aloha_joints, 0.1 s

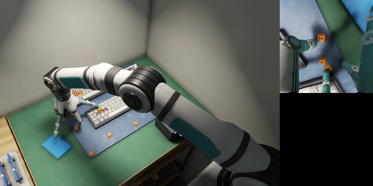R joints -18 69 52 -2 63 12, 722 212 34, -6 -5 -100, 99 13 -6, 73, tips 0 -45 147, 111 -36 131, 26 36 146, -26 36 146, -113 -36 129. Torso joints 764. Base. Camera 107 382 895, 48 -45 -75, -63 -77 5
[-0.320, 1.202, 0.911, -0.034, 1.097, 0.208, 0.46, 0.000, -0.045, 0.147, 0.111, -0.036, 0.131, 0.026, 0.036, 0.146, -0.026, 0.036, 0.146, -0.113, -0.036, 0.129, 0.764, 0.000, 0.000, 0.000]

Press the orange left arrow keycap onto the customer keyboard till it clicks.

[-0.319, 1.190, 0.917, -0.030, 1.107, 0.205, 0.47, 0.000, -0.045, 0.147, 0.114, -0.037, 0.128, 0.027, 0.036, 0.146, -0.026, 0.037, 0.147, -0.114, -0.037, 0.129, 0.763, 0.000, 0.000, 0.000]
